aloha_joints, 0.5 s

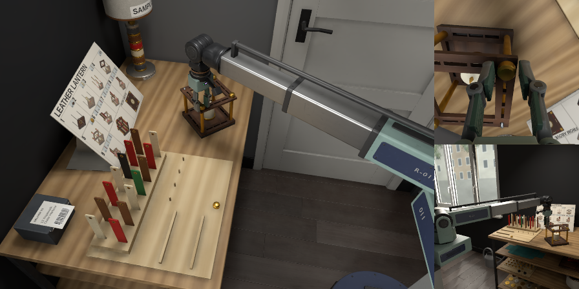R joints 28 92 204 204 0 -92 -167, 815 -406 159, 0 0 -100, 65 76 0, 31. Torso joints 626. Base. Camera 604 458 917, 12 -66 -74, -98 -19 1
[0.487, 1.605, 0.204, 0.204, -0.001, -1.608, -2.915, 0.32, 0.626, 0.000, 0.000, 0.000]

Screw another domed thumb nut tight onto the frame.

[0.487, 1.605, 0.204, 0.204, -0.001, -1.608, -2.925, 0.12, 0.626, 0.000, 0.000, 0.000]
